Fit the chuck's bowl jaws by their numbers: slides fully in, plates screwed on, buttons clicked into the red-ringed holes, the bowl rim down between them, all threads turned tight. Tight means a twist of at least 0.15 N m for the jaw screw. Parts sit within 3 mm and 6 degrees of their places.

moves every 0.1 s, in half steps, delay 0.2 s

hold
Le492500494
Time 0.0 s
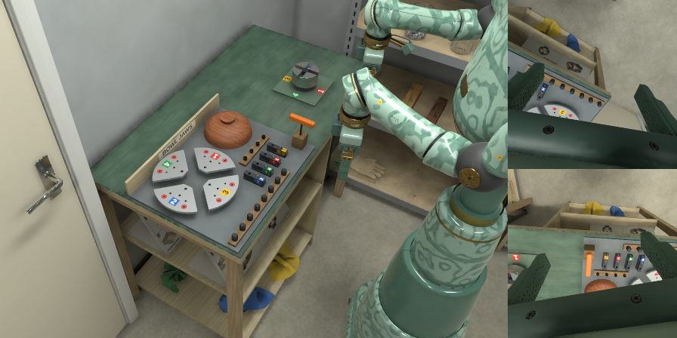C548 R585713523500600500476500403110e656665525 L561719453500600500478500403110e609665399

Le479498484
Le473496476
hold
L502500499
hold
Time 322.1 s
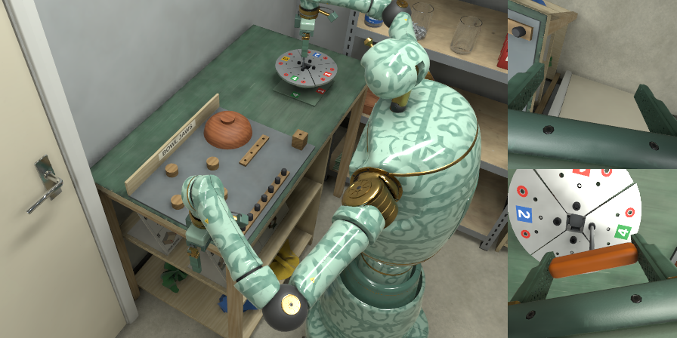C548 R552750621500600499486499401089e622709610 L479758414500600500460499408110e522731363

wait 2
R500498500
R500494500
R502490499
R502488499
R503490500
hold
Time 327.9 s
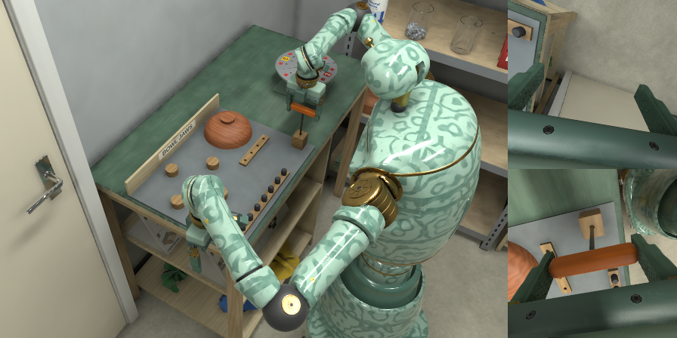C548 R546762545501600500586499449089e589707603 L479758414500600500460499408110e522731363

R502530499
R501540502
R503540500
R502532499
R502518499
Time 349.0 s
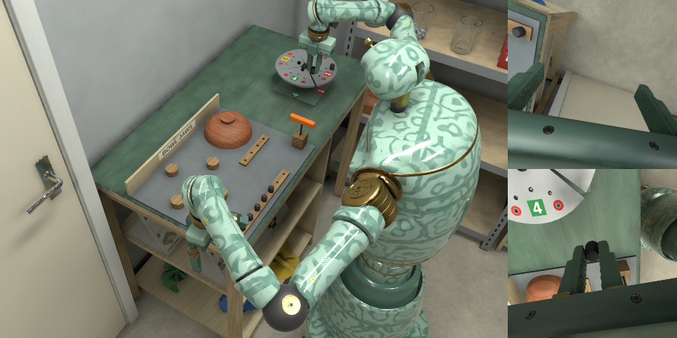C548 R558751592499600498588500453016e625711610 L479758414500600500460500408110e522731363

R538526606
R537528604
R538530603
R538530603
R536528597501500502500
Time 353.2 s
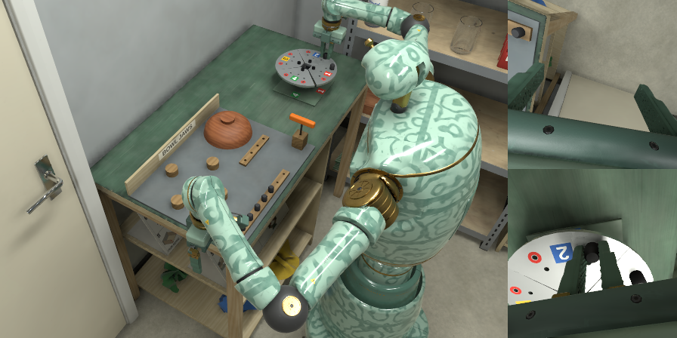C548 R576773642498600500588501453017e640721609 L479759414500600500460500408110e522731363

R496496498
hold
hold
R500498500
R500500500498500501515
hold
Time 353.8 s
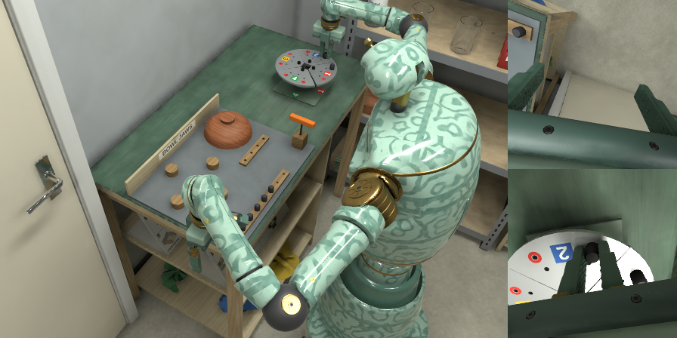C548 R575772642500600499588500453017e639721609 L479758414500600499460499408110e522731363

hold
hold
R502498499
R502486499
R499470496
R491452476
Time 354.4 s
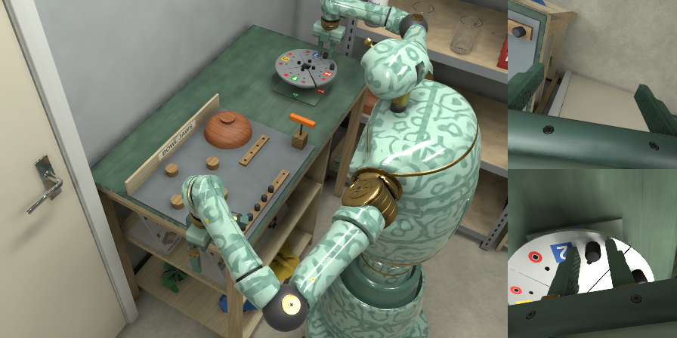C548 R575772642499600499589500453032e639721609 L479758414500600500460499408110e522731363

R481440451
R473442426
R468452407
R463468396500500500500e488488505
R460482391e479484507
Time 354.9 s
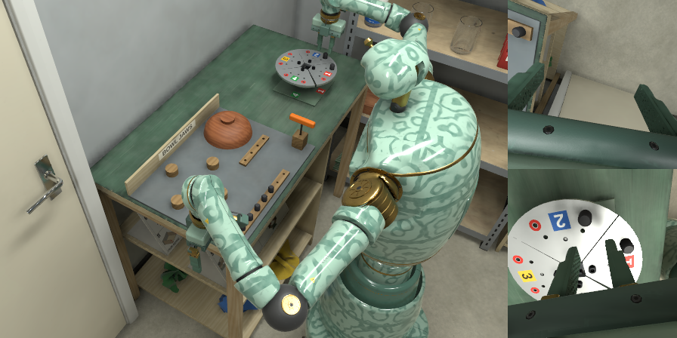C548 R572761633499600499588501453032e639719609 L479758414500600499460499408110e522731363

R458492389
R460498388
R460500388
R460500388499500498503
R459500387
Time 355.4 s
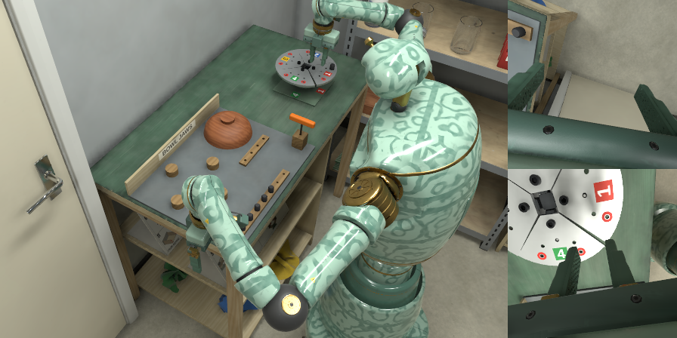C548 R562756606499600500588501453032e633716610 L479759414500600499460499408110e522731363

R459500387e429472502
R460500388
R460500388
R460502385
R459502387498500501500
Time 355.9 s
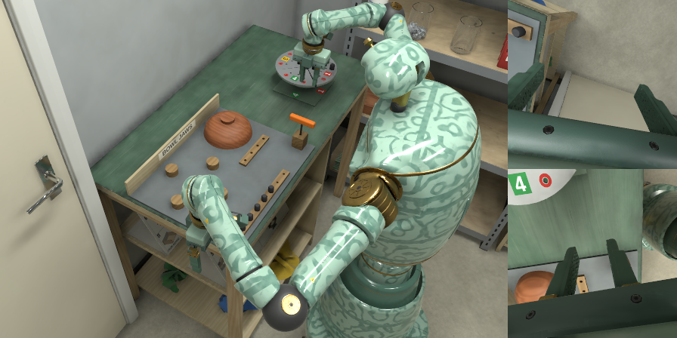C548 R552756577500600500588500453035e616710610 L479758414500600499460499408110e522731363

R460508388
R460514388
R461522390
R460528391500500500500
R461536392
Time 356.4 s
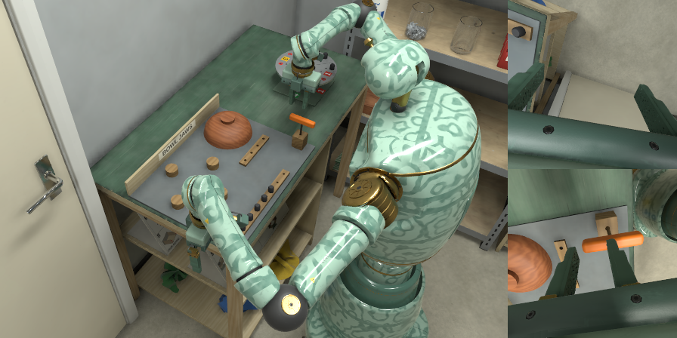C548 R542758549500600500589500453035e590704603 L479758414500600499460499408110e522731363

R462542394
R463546396
R463546396
R463546396
R462546397
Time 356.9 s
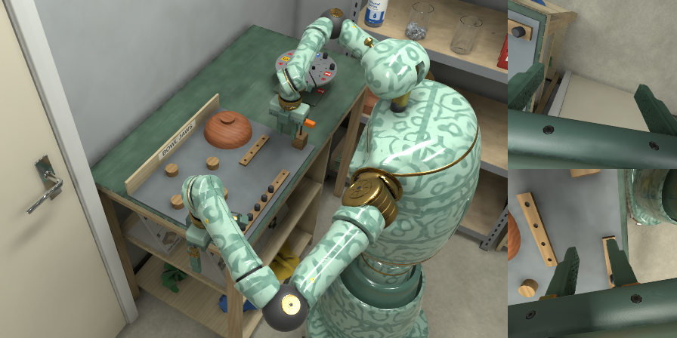C548 R532767522501600501588500453035e565705585 L479758414500600499460499408110e522731363

R464544403
R469538412
R478528435
R486518457e482524463
R492510481
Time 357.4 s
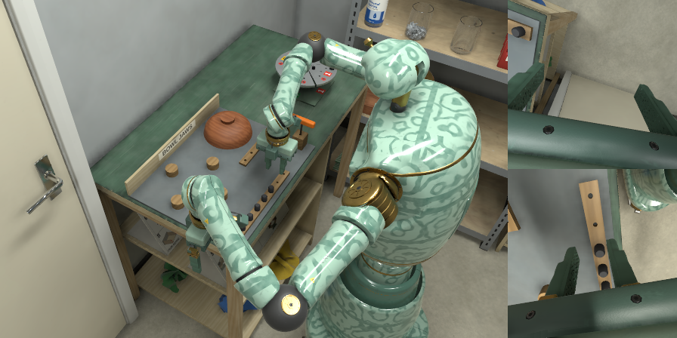C548 R522779495501600500588499453035e548713560 L479759414500600499460499408110e522731363

hold
hold
R502498499
hold
hold
hold
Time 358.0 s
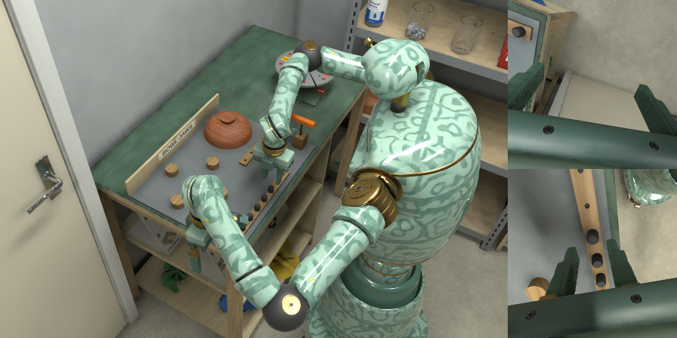C548 R521780491500600500588500453035e547715558 L479758414500600500460499408110e522731363

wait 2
R500510500
R503522500
R503536500
R503544500
R500540500
R502530499
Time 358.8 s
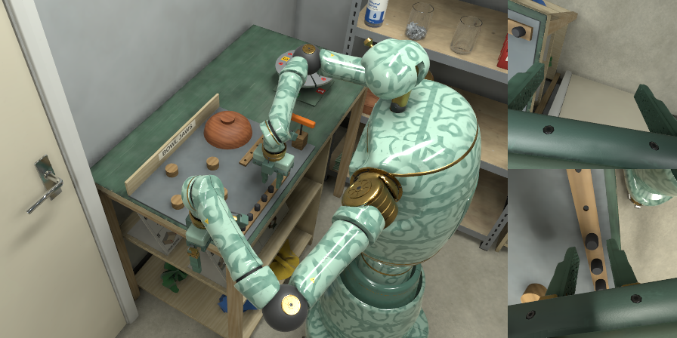C548 R521787491500600500588500453035e546719558 L479759414500600500460499408110e522731363

R502514499
hold
hold
R501500502500500500465
hold
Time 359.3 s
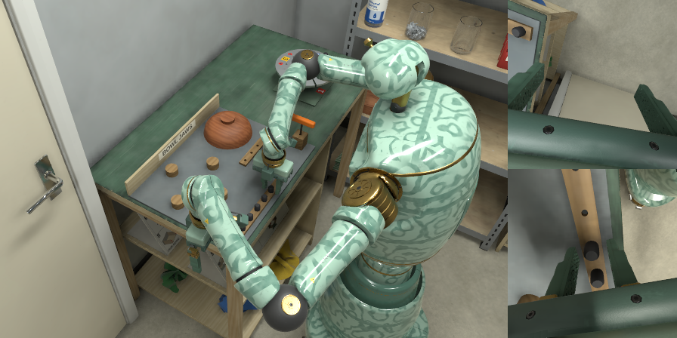C548 R521791491500600500588500453035e546722557 L479758414500600500460499408110e522731363

hold
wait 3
R500488500
R501474504
R506456526
R515448553
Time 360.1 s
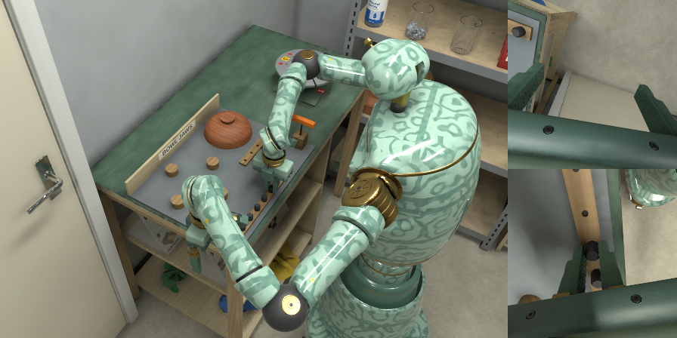C548 R521791491500600500588500453016e546722558 L479759414500600500460499408110e522731363

R521442576
R524442589
R523442595
R525444596
R525444596
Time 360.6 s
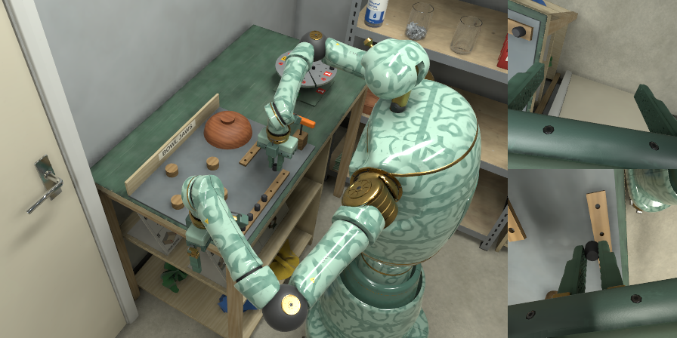C548 R524778506500600499588500453016e553712571 L479759414500600500460500408110e522731363

R526444595
R525444596
R525446596e579484562
R526450601
R527458602
